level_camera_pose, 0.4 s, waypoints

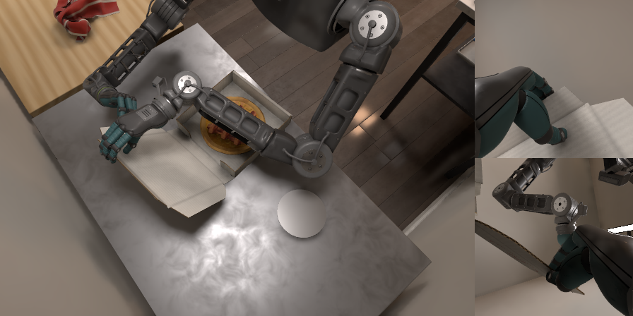R -302 819 437, 23 4 -97, 70 -70 14, 0, tips 16 41 122, 18 54 124, 5 56 124, -14 56 123. L -285 724 326, -54 64 -55, 44 77 46, 49, tips 15 -17 124, 21 -82 125, 4 -80 125, -13 -82 122. Base. Camera 1782, 0 92 39, 100 0 0
R424705359523504403570430514000t500500500i500500500m500500500r500500500 L429681331446564445544577546049t500500500i500500500m500500500r500500500 B500500500

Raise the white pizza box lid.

R424704359523504403570430514000t503524488i502485494m499497498r500499500 L434683336439549437534587535050t501504500i500507500m500500501r500504499
